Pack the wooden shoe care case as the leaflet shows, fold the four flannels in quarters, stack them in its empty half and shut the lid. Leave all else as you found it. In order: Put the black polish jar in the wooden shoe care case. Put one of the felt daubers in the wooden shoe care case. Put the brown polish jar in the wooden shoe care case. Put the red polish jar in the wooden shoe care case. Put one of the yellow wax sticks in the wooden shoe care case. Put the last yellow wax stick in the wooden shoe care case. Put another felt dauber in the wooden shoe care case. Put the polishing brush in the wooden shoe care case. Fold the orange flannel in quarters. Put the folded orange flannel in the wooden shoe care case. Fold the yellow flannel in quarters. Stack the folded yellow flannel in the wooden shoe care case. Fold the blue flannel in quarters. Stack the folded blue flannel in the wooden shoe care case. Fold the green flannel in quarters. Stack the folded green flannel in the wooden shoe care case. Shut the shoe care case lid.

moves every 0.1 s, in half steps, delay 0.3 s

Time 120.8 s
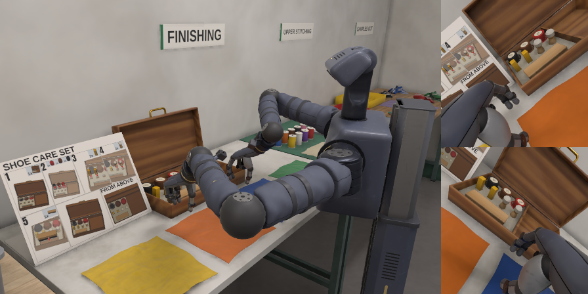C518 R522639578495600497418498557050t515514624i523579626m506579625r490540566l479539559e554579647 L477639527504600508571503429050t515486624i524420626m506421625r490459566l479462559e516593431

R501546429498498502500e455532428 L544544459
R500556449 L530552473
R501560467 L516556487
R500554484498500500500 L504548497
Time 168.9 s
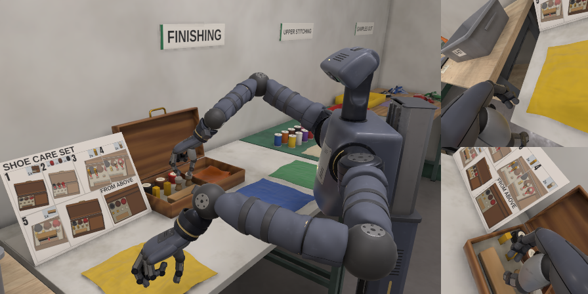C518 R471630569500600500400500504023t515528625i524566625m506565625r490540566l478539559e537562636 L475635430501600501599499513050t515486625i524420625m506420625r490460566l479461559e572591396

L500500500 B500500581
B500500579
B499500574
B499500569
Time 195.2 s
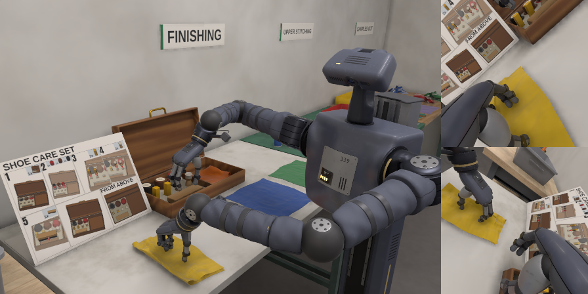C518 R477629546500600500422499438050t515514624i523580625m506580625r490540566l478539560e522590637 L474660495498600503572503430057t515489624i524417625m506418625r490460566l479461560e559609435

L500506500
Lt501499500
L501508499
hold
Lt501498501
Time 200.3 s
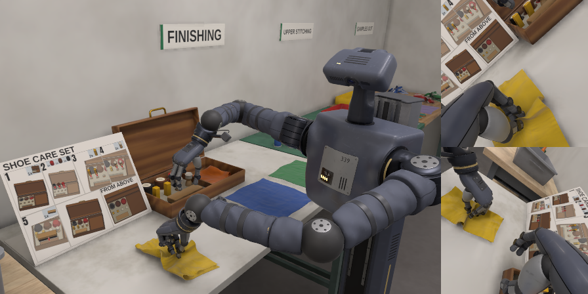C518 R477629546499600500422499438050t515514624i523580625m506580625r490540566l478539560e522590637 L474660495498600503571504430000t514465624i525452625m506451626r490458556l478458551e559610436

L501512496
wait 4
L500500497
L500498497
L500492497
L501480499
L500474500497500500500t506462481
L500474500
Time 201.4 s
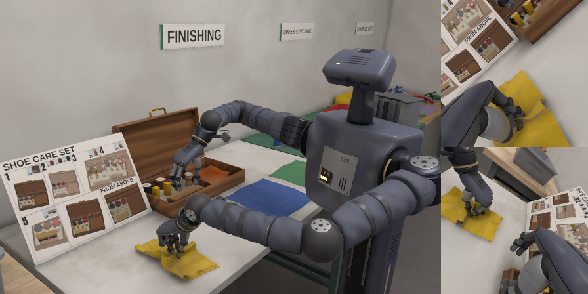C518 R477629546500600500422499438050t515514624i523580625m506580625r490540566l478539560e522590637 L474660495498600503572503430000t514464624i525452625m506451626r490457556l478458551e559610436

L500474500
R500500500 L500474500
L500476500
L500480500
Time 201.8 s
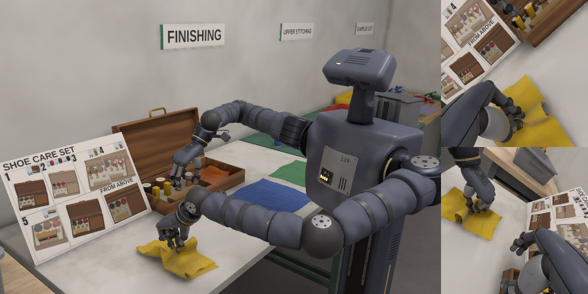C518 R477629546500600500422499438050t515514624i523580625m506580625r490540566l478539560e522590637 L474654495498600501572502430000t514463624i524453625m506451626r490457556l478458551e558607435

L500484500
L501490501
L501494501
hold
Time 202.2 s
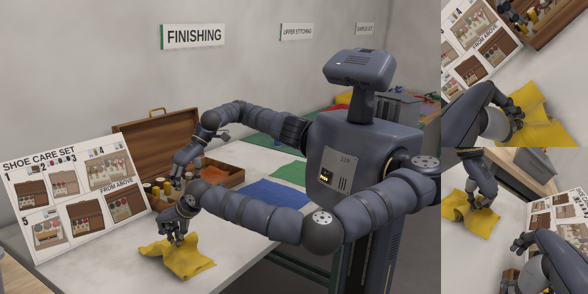C518 R477629546500600500422499438050t515514624i523580625m506580625r490540566l478539560e522590637 L474650495498600501572502430000t514463624i524453625m506451626r490457556l478458551e558605435

hold
hold
L500488500
L500474500
L500456500
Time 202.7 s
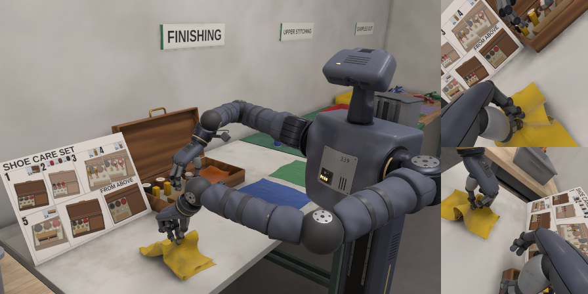C518 R477629546500600500422499438050t515514624i523580625m506580625r490540566l478539560e522590637 L474649495498600501572502430000t514463624i524453625m506451626r490457556l478458551e558604435

L500446500e497468497
L500438500e497462497
L501440501e494462500
L501440501
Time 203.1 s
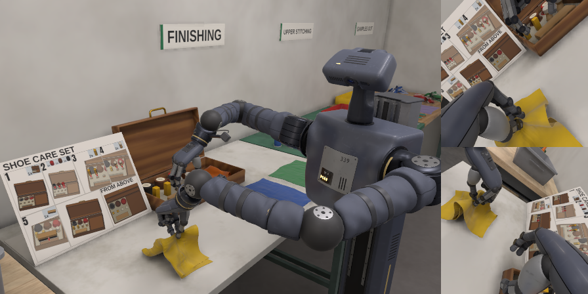C518 R477629546500600500422499438050t515514624i523580625m506580625r490540566l478539560e522590637 L474642495498600501572502430000t514463624i524453625m506451626r490457556l478458551e558602435

L503442497
L509450487501492499500
L519466479501482496500
L528480472500476494500
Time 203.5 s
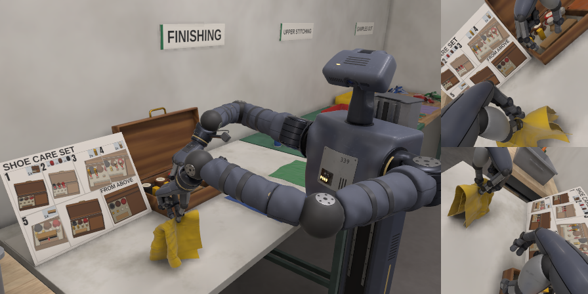C518 R477629546500600500422499438050t515514624i523580625m506580625r490540566l478539560e522590637 L474629495498600501571502430000t514463624i524453625m506451626r490457556l478458551e557594434

L532494464498472493500
L535500461500468492500
L535502461500468492500
L536502463498468493500i493517491
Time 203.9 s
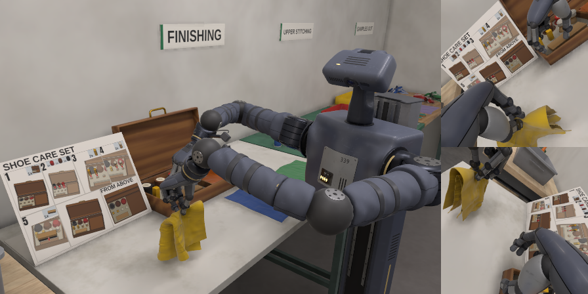C518 R477629546500600500422499438050t515514624i523580625m506580625r490540566l478539560e522590637 L478623490501600502580500440000t514463624i524453625m506451626r490457556l478458551e559589430

L536500463498468493500e532480464
L536500460500468492500
L536502460500468492500
L535502461500468492500t506463481
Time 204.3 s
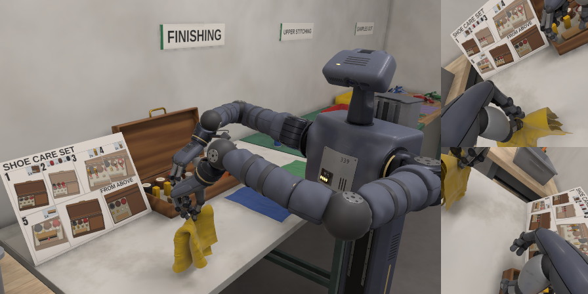C518 R477629546500600500422499438050t515514624i523580625m506580625r490540566l478539560e522590637 L486623482506600502592495461000t514463624i524453625m506451626r490457556l478458551e565587422

L535502461498470493500
L536502460498470493500
L538502461500468492500
L538500461500468492500
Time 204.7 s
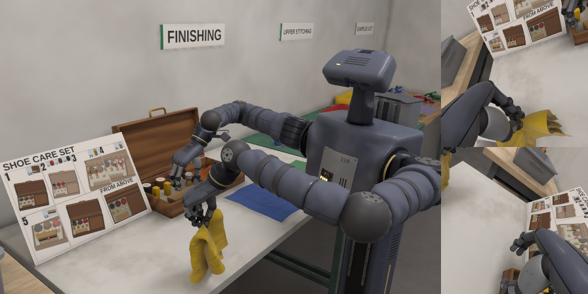C518 R477629546500600500422499438050t515514624i523580625m506580625r490540566l478539560e522590637 L494623474511599504598490484000t514463624i524453625m506451626r490457556l478458551e572584415

L535500461498468493500
L535502461498468493500e529484480
L536502460500468492500
L536502460500470492500
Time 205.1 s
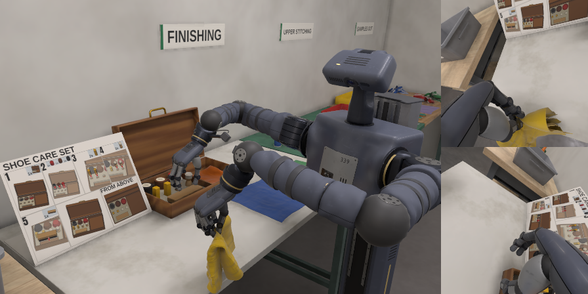C518 R477629546500600500422499438050t515514624i523580625m506580625r490540566l478539560e522590637 L502624465515599506599485507000t514463624i524453625m506451626r490457556l478458551e577582410

L535500461500470492500
L536502460500468492500
L536502463498468493500
L534502466498472493500
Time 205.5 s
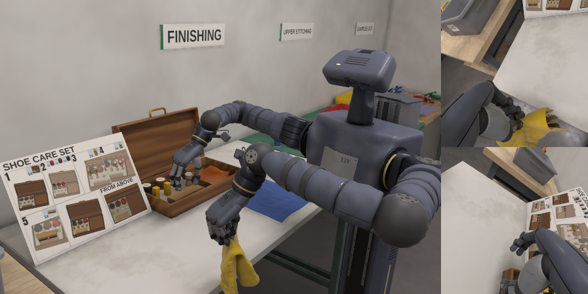C518 R477629546500600500422499438050t515514624i523580625m506580625r490540566l478539560e522590637 L509624457518598510593480530000t514462624i524453625m506451626r490457556l478458551e583580406

L528500469500476494500
L521500476500482494500
L515500484498488496500
L507502493500494497500
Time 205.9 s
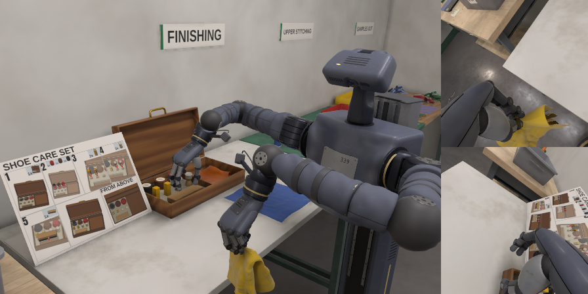C518 R477629546500600500422499438050t515514624i523580625m506580625r490540566l478539560e522590637 L517625450521597513583476549000t514462624i524452625m506451626r490457556l478458551e589579403

hold
hold
hold
hold
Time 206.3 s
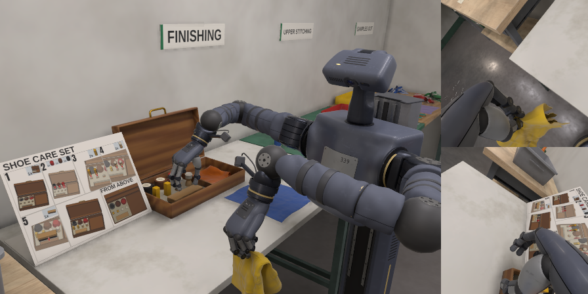C518 R477629546500600500422499438050t515514624i523580625m506580625r490540566l478539560e522590637 L519625447522596515579474556000t515462624i524452625m506451626r490457556l478458551e591579402

hold
hold
hold
hold
hold
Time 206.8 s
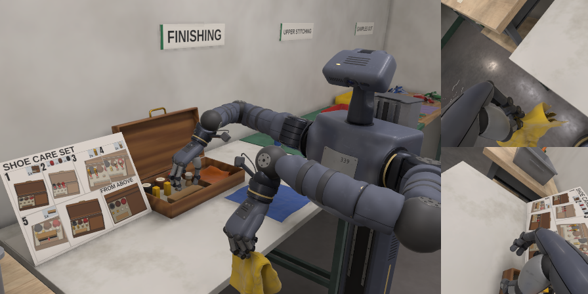C518 R477629546500600500422499438050t515514624i523580625m506580625r490540566l478539560e522590637 L519625447522596515579474556000t515462624i524452625m506451626r490457556l478458551e591579402

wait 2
B500500498
B499500493
B498500485
L501498501 B496500476
R500500503 L500498503 B495500467
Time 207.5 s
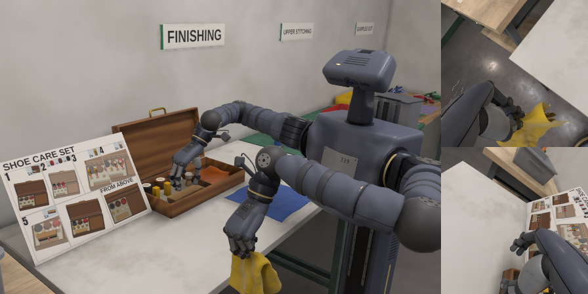C518 R477629546500600500422499438050t515514624i523580625m506580625r490540566l478539560e522590638 L519625447522596515579474556000t515462624i524452625m506451626r490457556l478458551e591579402

B494500459
R500500503 B494500453
B493500447
R502498501500502500500 B492500440
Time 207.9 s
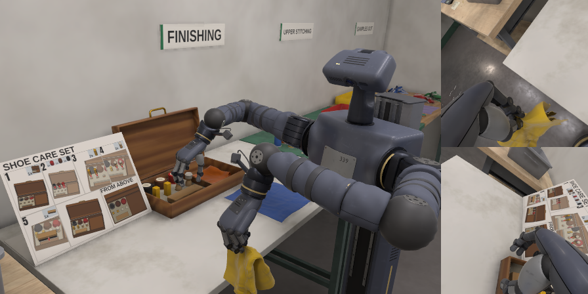C518 R479629555500600500418499443050t515514624i523580625m506580625r490540566l478539560e530590644 L515625454523596514582474551000t514462624i524452625m506451626r490457556l478458551e584579404

L501500503 B490501434
B490501429
R501500503 L501498503499500502500 B489501426
B489501422
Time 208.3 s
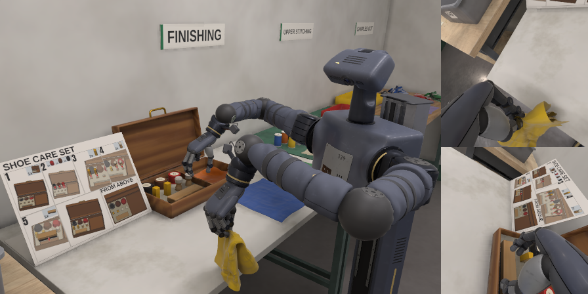C518 R487629577500600500410500457050t515514624i523580625m506580625r490540566l478539560e551590657 L507625471525596510589474537000t514462624i524452625m506451626r490457556l478458551e567579412

B488501419
B488501417
B488501416
B488501415
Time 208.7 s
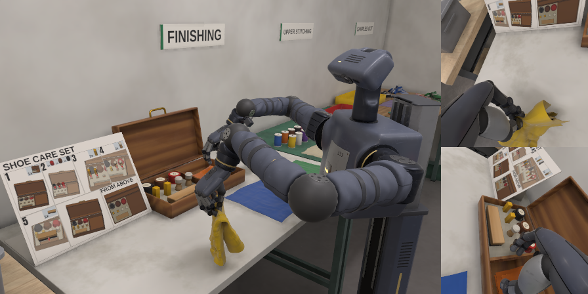C518 R505629606500600500403499478050t515514624i523580625m506580625r490540566l478539560e584590669 L500625498525597504595474517000t514462624i524452625m506451626r490457556l478458551e546579427

B488501415
B488501417
B489501419
B489501422
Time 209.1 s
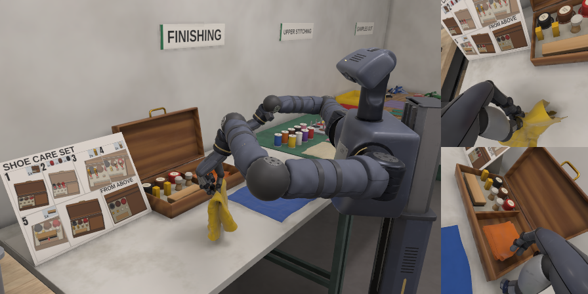C518 R531629633499600500400499503050t515514624i523580625m506580625r490540566l478539560e624590675 L500625529526597498596474493000t514462624i524452625m506451626r490457556l478458551e527579449

B489501425
B490501430
B491501436
R499500498 L499500498 B492501441
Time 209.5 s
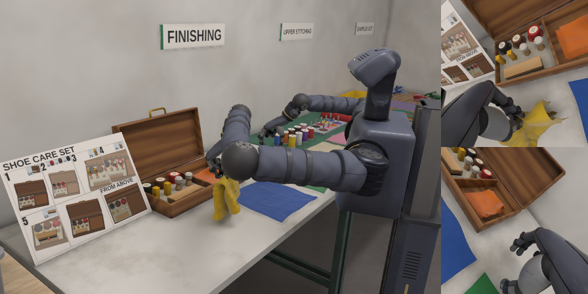C518 R562629652499600500404499527050t515514624i523580625m506580625r490540566l478539560e663590670 L508625559524597492592474470000t514462624i524453625m506451626r490457556l478458551e514579474

B492501447
B493501454
R499498498 L499500498 B495501462
B496501469
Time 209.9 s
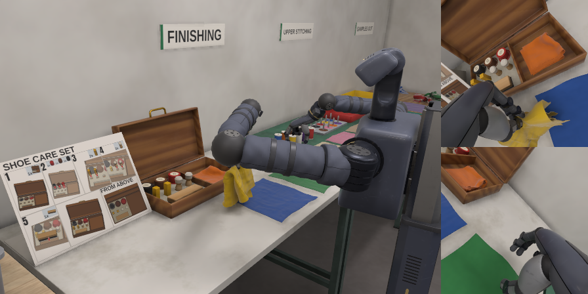C518 R590629661499600500411499545050t515514624i523580625m506580625r490540566l478539560e692590659 L519625581522597487584474453000t514462624i524453625m506451626r490457556l478458551e509579496

B497501477
R497500499 L499500498 B498500485
R497500499500498500500 B499500493
L498500497
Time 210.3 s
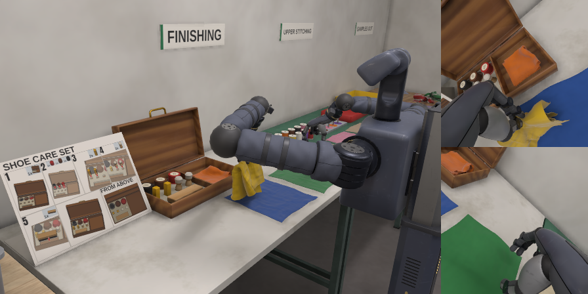C518 R608629664499600500417499555050t515514624i523580625m506580625r490540566l478539560e709590650 L527625593520597485578474443000t514462624i524453625m506451626r490457556l478458551e507579510

hold
hold
hold
hold
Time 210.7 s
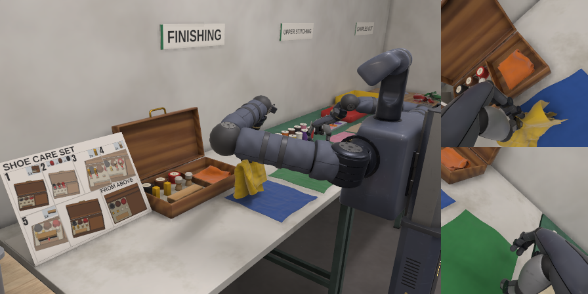C518 R612629664499600500418499557050t515514624i523580625m506580625r490540566l478539560e713590648 L530625595520597484576474441000t514462624i524453625m506451626r490457556l478458551e507579513

hold
hold
hold
hold
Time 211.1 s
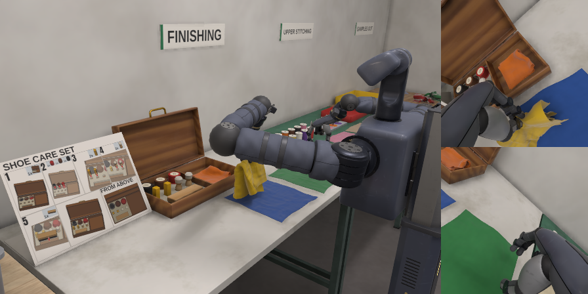C518 R612629664499600500418499557050t515514624i523580625m506580625r490540566l478539560e713590648 L529625595520597484576474441000t514462624i524453625m506451626r490457556l478458551e507579513

hold
hold
hold
hold
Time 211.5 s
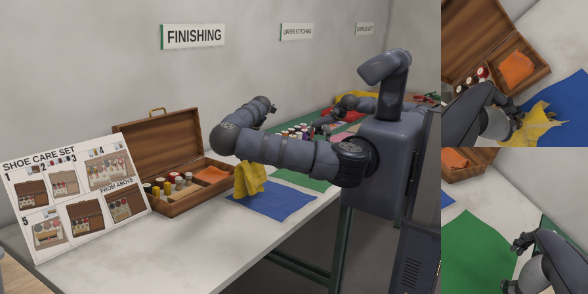C518 R612629664499600500418499557050t515514624i523580625m506580625r490540566l478539560e713590648 L529625595520597484576474441000t514462624i524453625m506451626r490457556l478458551e507579513

hold
L496502505
L490506511
L485512518
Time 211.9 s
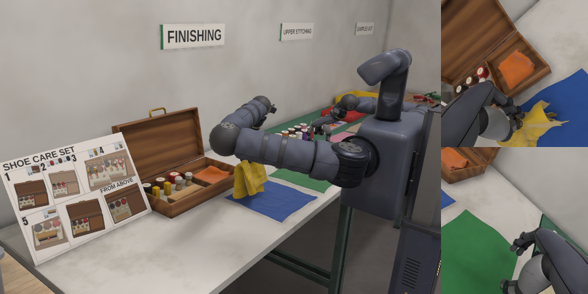C518 R612629664499600500418499557050t515514624i523580625m506580625r490540566l478539560e713590648 L529625595520597484576474441000t514462624i524453625m506451626r490457556l478458551e507579513

L482516525499502498500
L479516527
L478516525499500498500
L478516525499500498500
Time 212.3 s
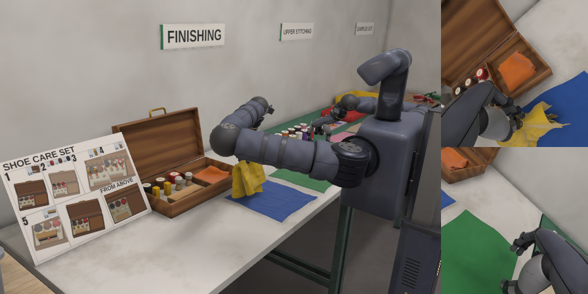C518 R612629664499600500418499557050t515514624i523580625m506580625r490540566l478539560e713590648 L527626598520597484576474441000t514462624i524453625m506451626r490457556l478458551e507580514

L479516527
L479516527
L479516527500502500500
L478516525499502498500
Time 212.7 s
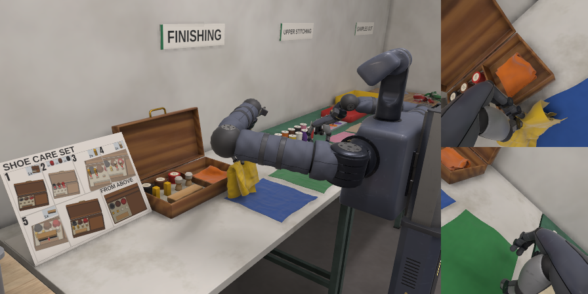C518 R612629664499600500418499557050t515514624i523580625m506580625r490540566l478539560e713590648 L522630603522596482575472441000t514462624i524453625m506451626r490457556l478458551e508582518

L477516523
L476516522
L476516522
L477516523e506504517
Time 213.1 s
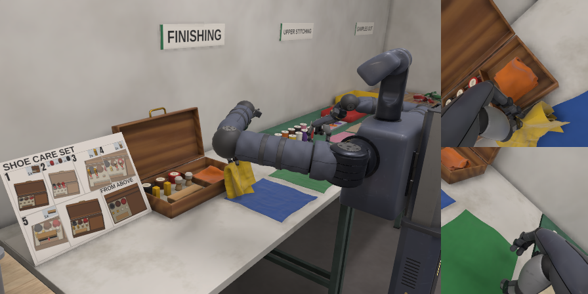C518 R612629664499600500418499557050t515514624i523580625m506580625r490540566l478539560e713590648 L518633609523596481574471440000t514462624i524453625m506451626r490457556l478458551e509584523

L476516522e506504517
L475516520e506506517
L475516520e507508519
L473514521e508504521
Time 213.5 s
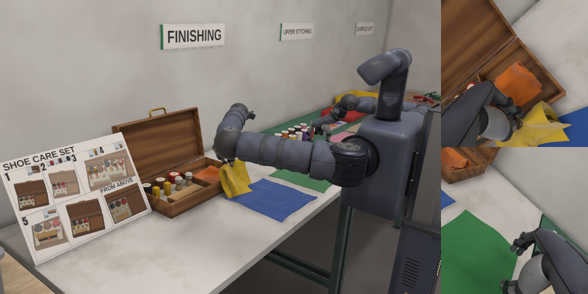C518 R612629664499600500418499557050t515514624i523580625m506580625r490540566l478539560e713590648 L513637614523596482575471440000t514462624i524453625m506451626r490457556l478458551e510586527

L473514521e508506521
L473512521
L475514520501500502500
L473514521505500504500
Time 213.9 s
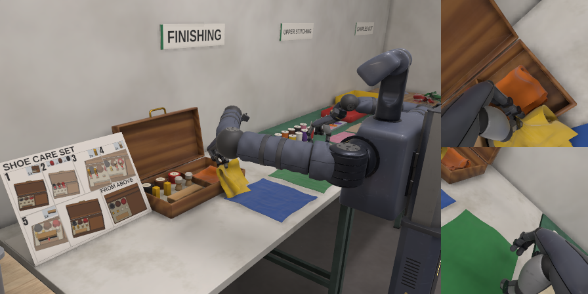C518 R612629664499600500418499557050t515514624i523580625m506580625r490540566l478539560e713590648 L507640618523596481574471440000t514462624i524453625m506451626r490457556l478458551e512588531

L473514521505500504500
L473514521503500505500
L473512521503500505500
L476512522506500506500
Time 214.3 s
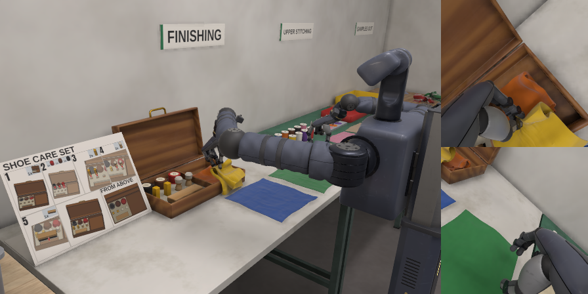C518 R612629664499600500418499557050t515514624i523580625m506580625r490540566l478539560e713590648 L501643623521596483575473440000t514462624i524453625m506451626r490457556l478458551e514589535

L475510520506500506500
L473510521504500507500
L473510521504500507500
L473510521506500506500
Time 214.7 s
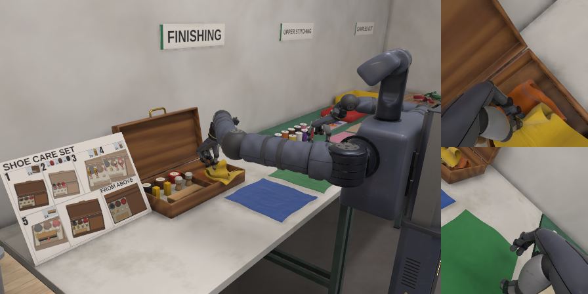C518 R612629664499600500418499557050t515514624i523580625m506580625r490540566l478539560e713590648 L496646628518597486576477439000t514462624i524453625m506451626r490457556l478458551e516591538

L473508521507500508500
L473508521508500509500
L476508522508500509500
L476510519505500509500
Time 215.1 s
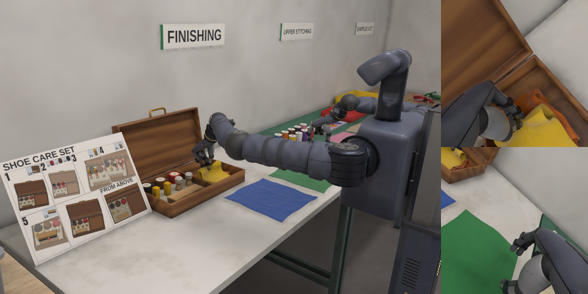C518 R612629664499600500418499557050t515514624i523580625m506580625r490540566l478539560e713590648 L490648632514598489577482438000t514462624i524453625m506451626r490457556l478458551e518593542

L481512514504500507500
L487512510506500506500
L492510507505500504500
hold
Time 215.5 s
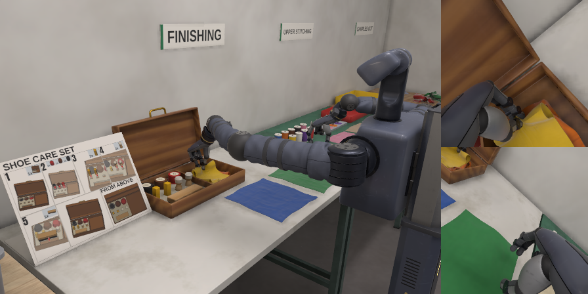C518 R612629664499600500418499557050t515514624i523580625m506580625r490540566l478539560e713590648 L484650637508599493577490438000t514462624i524453625m506451626r490457556l478458551e521595546

hold
L500500500
hold
hold
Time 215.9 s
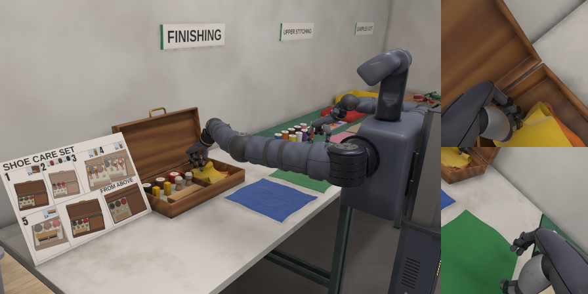C518 R612629664499600500418499557050t515514624i523580625m506580625r490540566l478539560e713590648 L483652638506600496578493437000t514462624i524453625m506451626r490457556l478458551e521597547

L502502499
L504506500
L505508497
L505506497
hold
L500502500
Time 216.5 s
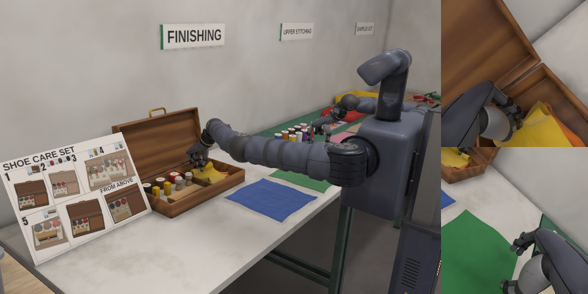C518 R612629664499600500418499557050t515514624i523580625m506580625r490540566l478539560e713590648 L483653638506600496578493438000t514462624i524453625m506451626r490457556l478458551e521597547

hold
hold
Lt506465482
Lt504475488i496510495m498511492r500501502l500501501
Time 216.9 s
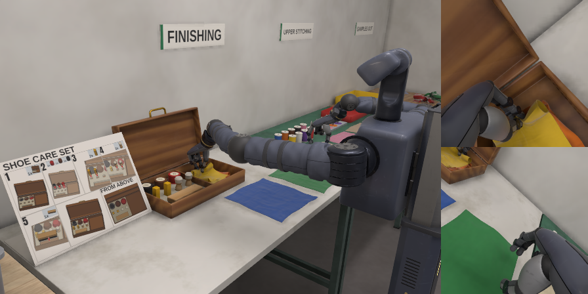C518 R612629664499600500418499557050t515514624i523580625m506580625r490540566l478539560e713590648 L484654638506600496578493438000t514462624i524453625m506451626r490457556l478458551e521597546

Lt502494497i499494500m500495498r500501504l501502505
Lt501509500i500487500m500484500r500502508l500501506
Lt500513501i501483500m498483500l501502507
Lt500514502i500484500m498486501
Lt500506501i500492500m499495500r500500502
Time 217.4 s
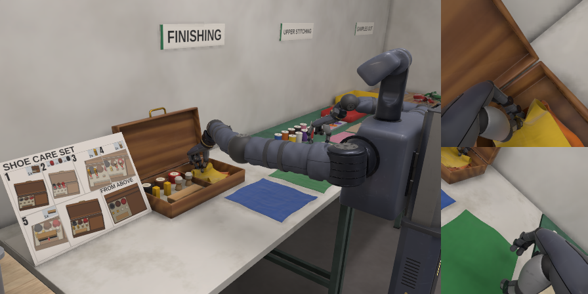C518 R612629664499600500418499557050t515514624i523580625m506580625r490540566l478539560e713590648 L484654638506600496578493438000t515461623i524450625m509449625r490458558l478459552e521597546

Lm499500500r500500502l500500501
Lt500499500i500501500m500502500
L500498500
hold
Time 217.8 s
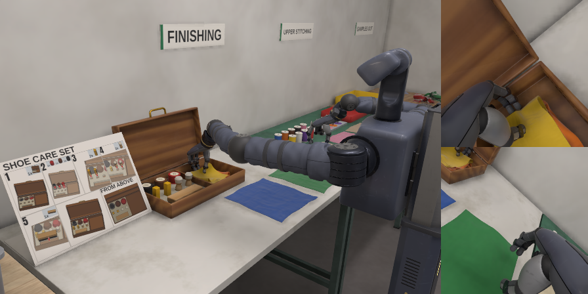C518 R612629664499600500418499557050t515514624i523580625m506580625r490540566l478539560e713590648 L484654638506600496578493437027t515474624i524432625m506432625r490460565l479461559e521597546

L500496500
L500494500
L500492500
L500492500
L499492498e498486497
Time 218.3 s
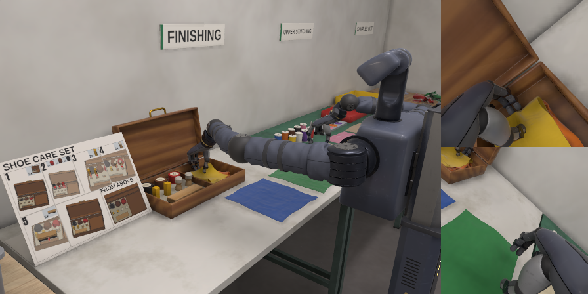C518 R612629664499600500418499557050t515514624i523580625m506580625r490540566l478539560e713590648 L484653638506600496578493437025t515473624i524433625m506434625r490460566l479461560e521597546

L499492498e498486497
L500494500e500496500
hold
hold
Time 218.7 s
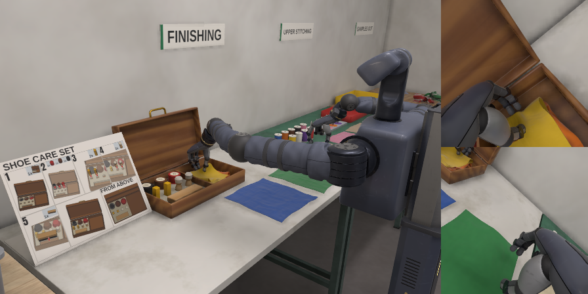C518 R612629664499600500418499557050t515514624i523580625m506580625r490540566l478539560e713590648 L484652638506600496578493437024t515473624i524433625m506434625r490460566l479461560e521596546

hold
R490502492 L499482498t500505500i500496500m500495500
R476506484498500501500 L501460497t500513500i500488500m500487500
R463510473 L504438495i500488500
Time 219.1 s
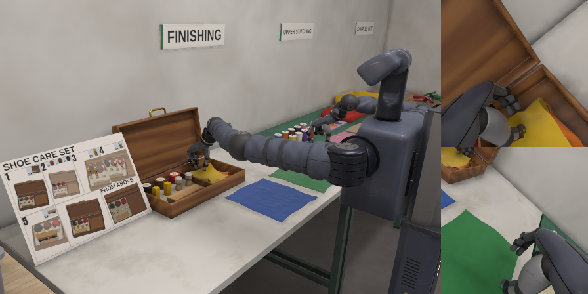C518 R612629664499600500418499557050t515514624i523580625m506580625r490540566l478539560e713590648 L484651638506600496578493437024t515473624i524433625m506434625r490460566l479461560e521595546

R452512468498500504500 L511430487
R449514466498500504500 L526442466503504501500
R448514464498500504500 L541466445505506501500e454478420
R447514462498500504500 L550486432505506501500e456488412
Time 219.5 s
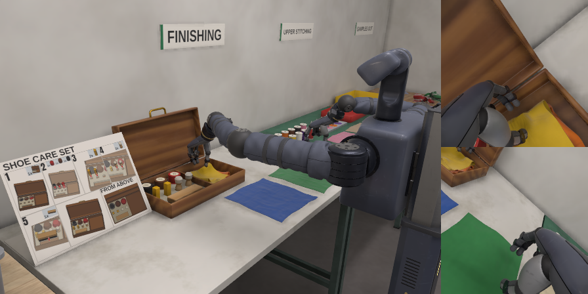C518 R607630661499600499418500557050t515514624i523580625m506580625r490540566l478539560e709589651 L484644637506600496578493437045t515483624i524423625m506423626r490460566l479461560e520592545

R448512464498500504500 L552496428504506500500e464494414
R450514465498500504500 L553502430504506500500e472496419
R452516464497500502500 L553502430504506500500
R454514460498500504500 L553500430503506498500
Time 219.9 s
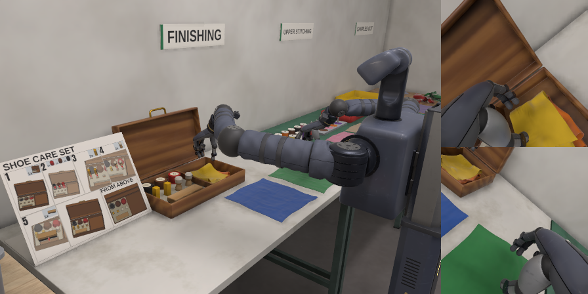C518 R596633654496600498418498557050t515514624i523580625m506580625r490540566l478539560e698586658 L491635627504600499576496435050t515486624i524420625m506421625r490460566l479461560e512587531

R457514456498500504500e440488518 L553498430505506497500
R461516451e438490517 L553500430506506499500
R464516449498500501500 L553502430504508500500
R469518446 L554506432504508500500
